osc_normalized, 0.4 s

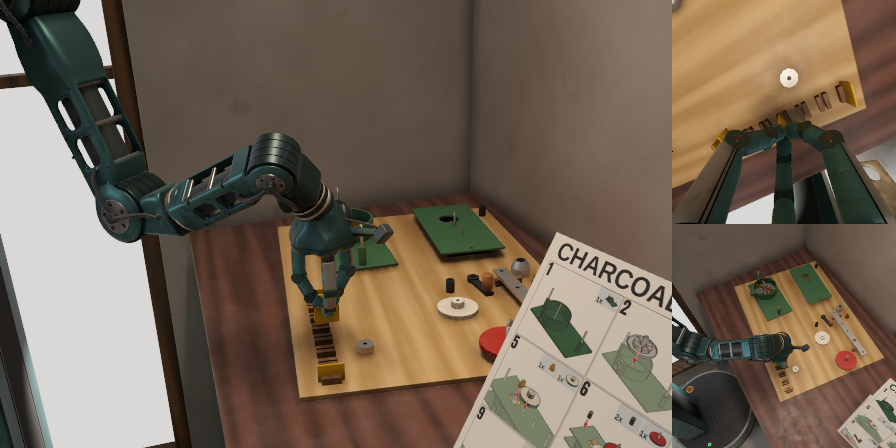R 429 -209 76, 0 0 -100, -90 -44 0, 0, tips 0 -7 151, 9 5 153, -6 3 151. Base. Camera 241 -1107 562, 21 91 -37, 97 -25 -5

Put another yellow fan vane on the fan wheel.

[0.169, 0.579, 0.056, 0.003, -0.001, 0.326, 0.89, 0.000, 0.000, 0.000, 0.000, 0.000, 0.000, 0.000, 0.000, 0.000, 0.000, 0.000, 0.000]
